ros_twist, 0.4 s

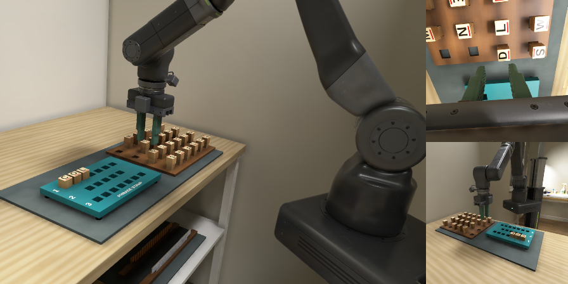R 524 270 87, -1 1 -100, -84 -54 0, 33. Base. Camera -258 613 403, 77 -54 -34, -53 -84 13

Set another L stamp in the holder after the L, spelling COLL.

twist: {linear: {x: 0.043, y: -0.111, z: -0.035}, angular: {x: 0.00, y: 0.00, z: 0.00}}
gripper: {position: 0.033}
cmd_vel: {linear: {x: 0.000, y: 0.000}, angular: {z: 0.000}}
